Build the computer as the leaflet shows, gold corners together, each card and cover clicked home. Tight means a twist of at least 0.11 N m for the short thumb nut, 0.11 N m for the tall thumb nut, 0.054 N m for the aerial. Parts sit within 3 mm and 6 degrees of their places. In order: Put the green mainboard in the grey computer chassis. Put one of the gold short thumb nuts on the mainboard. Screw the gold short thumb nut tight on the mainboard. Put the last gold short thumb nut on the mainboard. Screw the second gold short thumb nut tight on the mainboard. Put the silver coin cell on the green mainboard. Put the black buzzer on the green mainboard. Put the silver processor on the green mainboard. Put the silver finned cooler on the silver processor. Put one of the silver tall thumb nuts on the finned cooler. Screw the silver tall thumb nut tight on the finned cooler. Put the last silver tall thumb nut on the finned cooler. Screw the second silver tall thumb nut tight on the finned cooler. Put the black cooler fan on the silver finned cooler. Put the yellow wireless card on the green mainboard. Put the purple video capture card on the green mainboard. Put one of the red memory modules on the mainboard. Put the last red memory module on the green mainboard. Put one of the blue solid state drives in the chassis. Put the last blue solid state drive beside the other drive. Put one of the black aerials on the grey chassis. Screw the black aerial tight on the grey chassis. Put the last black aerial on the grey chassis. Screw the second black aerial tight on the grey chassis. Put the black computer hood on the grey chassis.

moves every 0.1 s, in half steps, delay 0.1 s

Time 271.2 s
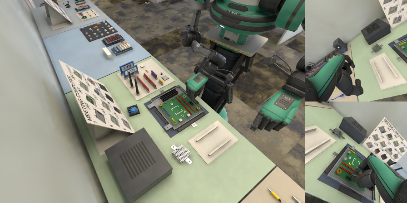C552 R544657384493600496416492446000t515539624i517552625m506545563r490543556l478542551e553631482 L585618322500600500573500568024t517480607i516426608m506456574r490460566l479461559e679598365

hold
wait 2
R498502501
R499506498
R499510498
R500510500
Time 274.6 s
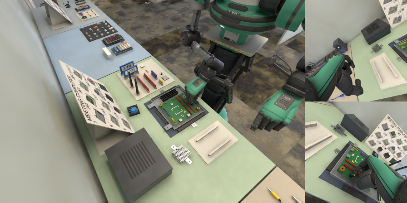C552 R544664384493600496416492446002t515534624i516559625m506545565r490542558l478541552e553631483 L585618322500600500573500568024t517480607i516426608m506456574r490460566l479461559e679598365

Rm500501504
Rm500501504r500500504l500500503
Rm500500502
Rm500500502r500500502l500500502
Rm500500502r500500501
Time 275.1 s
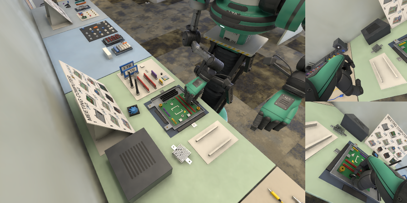C552 R544664384493600496416492446004t515533624i516561625m506544572r490540565l478539558e553631483 L585618322500600500573500568024t517480607i516426608m506456574r490460566l479461559e679598365

R500496500
R500476500
R498456505499498498500t500496501i500504500
R486448522501496497500t500495501i500505500
R470452545502494499500
R457470566502492499500t500498500i499502500
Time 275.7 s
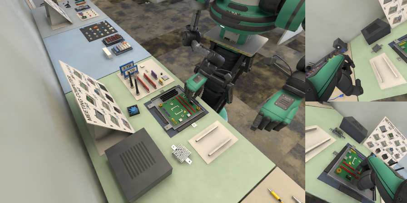C552 R543657385494600496417493445008t515530625i516563625m506544574r490540566l478540559e553631484 L585618322500600500573500568024t517480607i516426608m506456574r490460566l479461559e679598365

R447490581502490499500
R444502589503490497500e457484599
R444502589503490497500e454474600
R443502588504490498500
R445504587502490499500
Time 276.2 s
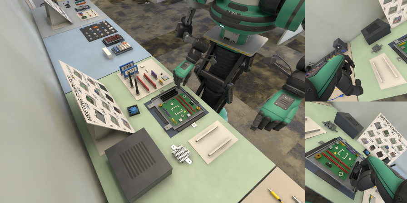C552 R530653406496600497422495438011t515529625i515565625m506544574r490540566l478540559e543628506 L585618322500600500573500568024t517480607i516426608m506456574r490460566l479461559e679597365

R445504587502490499500
R445502587501488497500
R443502588503488497500
R443502588504490498500
R446504584504490498500e454384583
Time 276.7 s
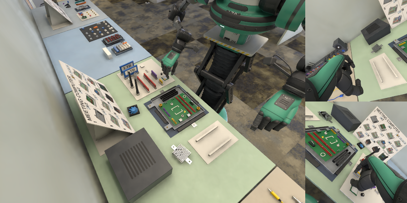C552 R516654429498600498429497430011t515529625i515565625m506544574r490540566l478540559e533612533 L585618322500600500573500568024t517480607i516426608m506456574r490460566l479461559e679598365

R453506574502490499500e457382566
R466516555502492499500e473414541
R478526534e489456520
R489534518e503492507
R494532507500500500500e511512499
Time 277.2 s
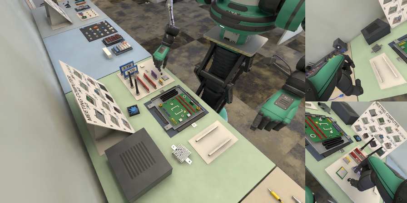C552 R505657446499600499434499425011t515529625i515565625m506544574r490540566l478540559e525588547 L585618323500600500573500568024t517480607i516426608m506456574r490460566l479461559e679598365

R499522503
hold
hold
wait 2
R500500500
R500504500
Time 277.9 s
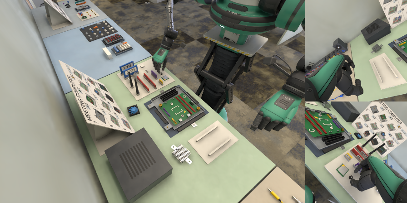C552 R505662447499600499434499425011t515529625i515565625m506544574r490540566l478540559e526590548 L585618322500600500573500568024t517480607i516426608m506456574r490460566l479461559e679598365

R500508500
R500510500
R500512500
R500512500
R500510500
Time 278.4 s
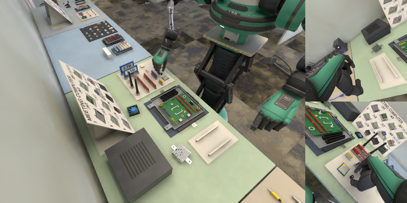C552 R505664447499600499434499425011t515529625i515565625m506544574r490540566l478540559e527591547 L585618322500600500573500568024t517480607i516426608m506456574r490460566l479461559e679598365

R500510500
R500512500
R500512500
R500510500
R500510500
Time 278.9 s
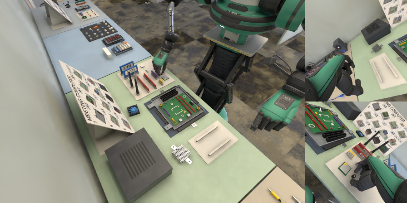C552 R505667446499600499434499425011t515528625i515565625m506544574r490540566l478540559e528593547 L585618322500600500573500568024t517480607i516426608m506456574r490460566l479461559e679598365

R500500500
hold
hold
hold
hold
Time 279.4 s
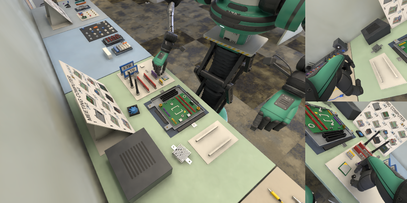C552 R504667446499600499434499425011t515528625i515565625m506544574r490540566l478540559e528594547 L585618322500600500573500568024t517480607i516426608m506456574r490460566l479461559e679598365

hold
R501500502t500503500i500498500
Rt500506500i500495500
Ri501495500
R500498500t500506500i501495500
Rt500505500i501495500
Rt500505500i500495500
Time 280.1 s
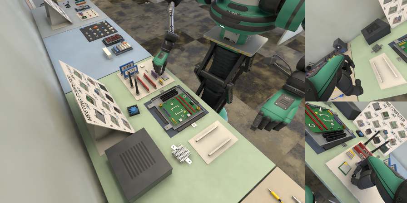C552 R505667447499600499434499425003t515534625i516560625m506544574r490540566l478540559e528593547 L585618322500600500573500568024t517480607i516426608m506456574r490460566l479461559e679598365

R500500500t500503499i500497499
Rt501507497i501493497m500499498r500500498l501500499
Rm500500498l500500498
Rt500502500i500498500m500500499r500500499l500500499
Rt500499501i500501501m500500501r500500501l500500501
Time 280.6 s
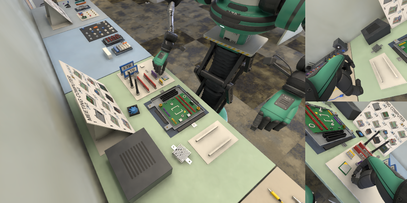C552 R505667447499600499434499425000t515536624i516558625m506544572r490540564l479540558e528593547 L585618322500600500573500568024t517480607i516426608m506456574r490460566l479461559e679598365

Rt500498501i500502501
Rt500498500i500502500l500500501
Rt500497500i499503500
Rt500494500i499505500
Rt500493499i499506499m500500501r500500501
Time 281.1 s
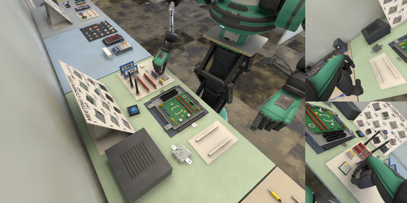C552 R505667447499600499434499425004t515533625i516561626m506544573r490540565l478540559e528593547 L585618322500600500573500568024t517480607i516426608m506456574r490460566l479461559e679598365

Ri500504499
Rt500498499
Rt500501500
hold
Ri500499500
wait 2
R500484500
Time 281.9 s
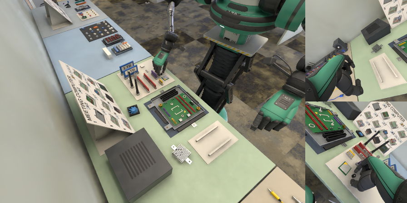C552 R505667447499600499434499425011t515528624i515565625m506544574r490540566l478540559e528593547 L585618322500600500573500568024t517480607i516426608m506456574r490460566l479461559e679598365

R499470498
R499464498
R502468499
R502478499
hold
